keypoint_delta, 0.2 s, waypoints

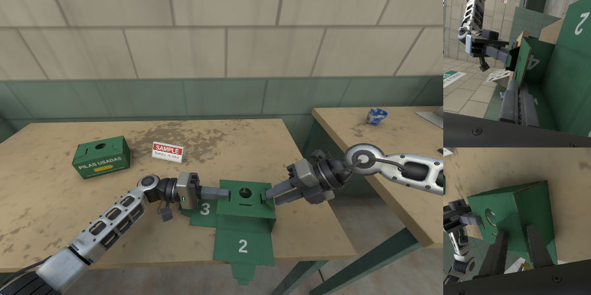R 140 396 262, -69 72 7, 72 69 -7, 29. L 7 412 281, 100 0 -9, 0 100 0, 1. Base. Camera 489, 0 65 76, 100 0 0

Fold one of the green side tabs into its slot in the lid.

R497503501505507498507505498 L500499499500505501500496501 B499500500
